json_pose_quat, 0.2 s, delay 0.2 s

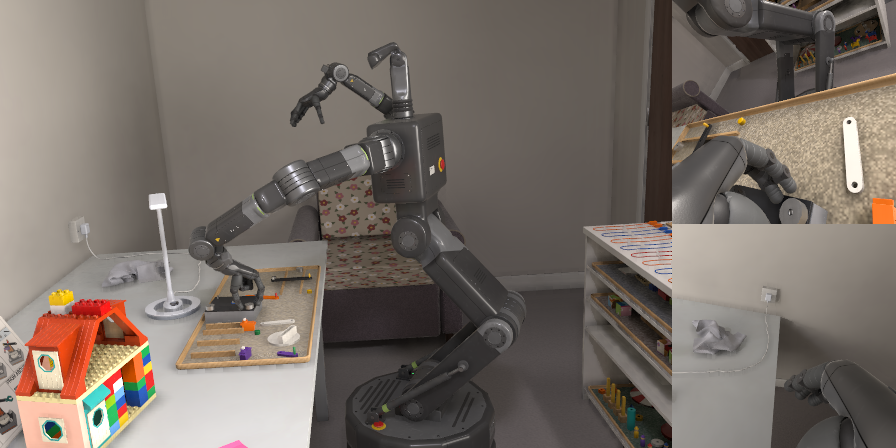R 461 -225 478, -5 41 -91, 99 12 0, 96, tips 15 -12 123, 21 106 124, 4 106 125, -13 107 122, -28 104 102. L 308 535 56, -1 -1 -100, 51 86 -1, 34, tips 15 -22 124, 24 -72 126, 6 -71 125, -10 -40 66, -21 -39 59. Base. Camera -648 1992 696, 41 -88 -24, -91 -40 -7
{"right": {"position": [0.461, -0.225, 0.478], "rotation": [0.159, -0.648, -0.731, -0.139], "gripper": 0.096, "thumb": [0.015, -0.012, 0.123], "index": [0.021, 0.106, 0.124], "middle": [0.004, 0.106, 0.125], "ring": [-0.013, 0.107, 0.122], "little": [-0.028, 0.104, 0.102]}, "left": {"position": [0.308, 0.535, 0.056], "rotation": [0.005, -0.267, -0.964, 0.005], "gripper": 0.034, "thumb": [0.015, -0.022, 0.124], "index": [0.024, -0.072, 0.126], "middle": [0.006, -0.071, 0.125], "ring": [-0.010, -0.040, 0.066], "little": [-0.021, -0.039, 0.059]}, "base": [0.000, 0.000, 0.000]}

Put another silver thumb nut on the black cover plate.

{"right": {"rotation": [0.159, -0.648, -0.731, -0.140]}, "left": {"position": [0.309, 0.534, 0.084], "rotation": [0.006, -0.220, -0.975, -0.017], "gripper": 0.032, "thumb": [0.015, -0.023, 0.124], "index": [0.024, -0.071, 0.126]}}
